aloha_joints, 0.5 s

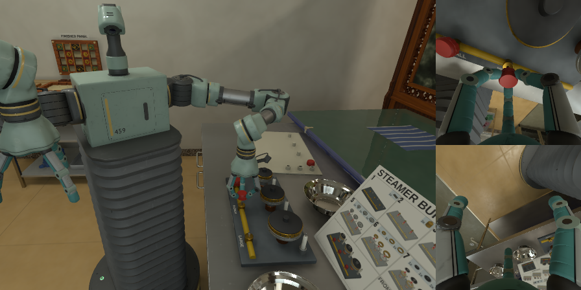R joints 108 56 -75 122 -119 140 108, 367 -265 316, 0 0 -100, 0 100 0, 142, tips 0 -82 147, 71 41 147, -71 41 147. L joints 81 58 -87 127 -132 108 57, 391 261 92, 0 0 -100, 93 38 0, 27, tips 0 21 145, 18 -11 145, -20 -12 145. Torso joints 350. Base. Camera 928 -228 641, -73 51 -45, 57 82 2
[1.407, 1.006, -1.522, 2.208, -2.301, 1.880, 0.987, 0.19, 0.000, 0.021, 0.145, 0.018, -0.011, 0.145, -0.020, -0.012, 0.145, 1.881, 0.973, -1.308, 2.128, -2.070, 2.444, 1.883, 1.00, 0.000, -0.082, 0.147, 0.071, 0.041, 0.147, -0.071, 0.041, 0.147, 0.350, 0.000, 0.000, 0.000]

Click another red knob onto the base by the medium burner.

[1.351, 1.004, -1.537, 2.191, -2.339, 1.831, 0.999, 0.09, 0.000, -0.011, 0.125, -0.020, 0.012, 0.112, 0.019, 0.013, 0.110, 1.881, 0.973, -1.308, 2.128, -2.071, 2.444, 1.883, 1.00, 0.000, -0.082, 0.147, 0.071, 0.041, 0.147, -0.071, 0.041, 0.147, 0.350, 0.000, 0.000, 0.000]
